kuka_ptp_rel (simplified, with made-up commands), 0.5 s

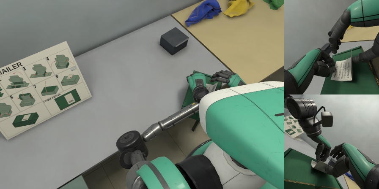R joints -55 38 30 131 -21 23 65, 361 -284 931, 69 36 -63, 56 28 78, 41, tips 16 18 124, 21 74 125, 4 74 125, -13 74 122, -27 76 109. L joints 52 0 -83 96 -7 -68 70, 419 -239 887, 32 -26 -91, -82 40 -40, 3, tips 16 -39 124, 21 -58 126, 4 -58 125, -12 -58 122, -28 -61 109. Torso joints 268. Base. Camera 14 300 1777, 45 -26 -85, -47 -88 2

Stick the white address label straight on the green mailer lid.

R: PTP_REL {A1 -1.41, A2 -2.42, A3 1.01, A4 -2.19, A5 0.14, A6 4.50, A7 -1.33}
R: GRIP(40.8)
R: SET_thumb({thumb_x -1.6, thumb_y 0.6, thumb_z 0.2})
L: PTP_REL {A1 0.00, A2 0.02, A3 0.00, A4 0.05, A5 -0.01, A6 -0.03, A7 0.00}
L: GRIP(23.5)
L: SET_thumb({thumb_x 0.0, thumb_y 3.3, thumb_z -0.2})
